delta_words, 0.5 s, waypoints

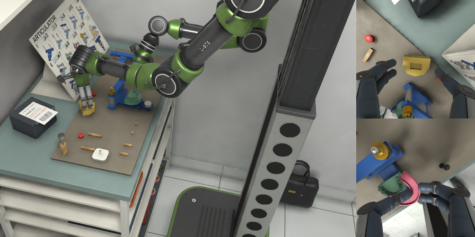R -62 992 1273, 0 100 2, 71 -1 70, 11, tips 0 -15 129, 12 13 131, -12 13 130. L -282 1004 1161, 0 100 1, -41 -1 91, 78, tips 0 48 145, 12 -47 147, -12 -47 147. Base. Camera 1947, 5 68 73, 100 -8 0

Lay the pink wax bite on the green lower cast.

R left 14 down 14 near 46 tipnear 1 cw 25 close 11t500502498i500497499m500498499 L right 0 open 1t500500500i500500500m500500500 B500500500
